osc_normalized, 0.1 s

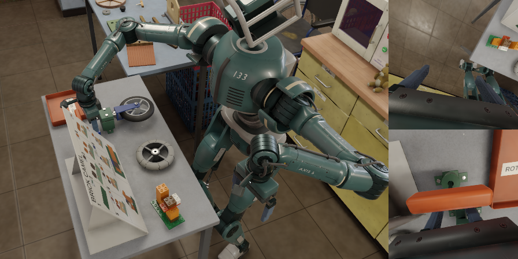R 487 -345 53, -5 0 -100, -9 -100 0, 46. L 322 372 278, 0 0 -100, 0 -100 0, 110. Base. Camera 811 729 1129, -43 -55 -71, -82 57 5

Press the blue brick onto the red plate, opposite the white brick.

[-0.009, 0.002, -0.060, 0.000, 0.000, 0.000, 0.16, 0.000, 0.000, 0.000, 0.000, 0.000, 0.000, -1.00, 0.000, 0.000, 0.000]
